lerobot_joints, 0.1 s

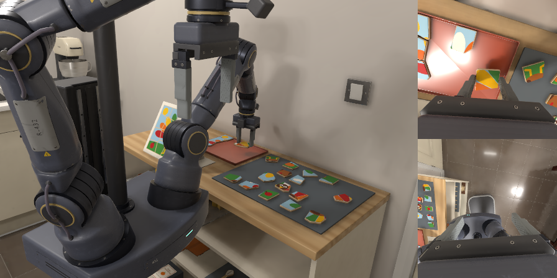R joints -24 11 16 67 -20 115 34, 354 -129 453, 0 0 -100, 0 -100 0, 110. L joints 71 26 -33 85 21 55 -24, 25 678 61, 0 0 -100, 100 -8 0, 54. Torso joints 534. Base. Camera 644 -570 587, -51 79 -35, 84 55 2
{"right_j1.pos": -24.3, "right_j2.pos": 11.1, "right_j3.pos": 16.5, "right_j4.pos": 66.7, "right_j5.pos": -20.0, "right_j6.pos": 114.9, "right_j7.pos": 34.3, "right_grip.pos": 100, "left_j1.pos": 71.4, "left_j2.pos": 25.5, "left_j3.pos": -33.2, "left_j4.pos": 84.7, "left_j5.pos": 20.9, "left_j6.pos": 54.8, "left_j7.pos": -23.7, "left_grip.pos": 49, "t1.pos": 534.1, "forward.pos": 0.0, "left.pos": 0.0, "turn_left.pos": 0.0}

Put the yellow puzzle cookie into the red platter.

{"right_j1.pos": -24.3, "right_j2.pos": 11.1, "right_j3.pos": 16.5, "right_j4.pos": 66.7, "right_j5.pos": -20.0, "right_j6.pos": 114.9, "right_j7.pos": 34.4, "right_grip.pos": 100, "left_j1.pos": 81.3, "left_j2.pos": 29.4, "left_j3.pos": -30.3, "left_j4.pos": 77.0, "left_j5.pos": 23.2, "left_j6.pos": 59.0, "left_j7.pos": -38.0, "left_grip.pos": 45, "t1.pos": 534.1, "forward.pos": 0.0, "left.pos": 0.0, "turn_left.pos": 0.0}
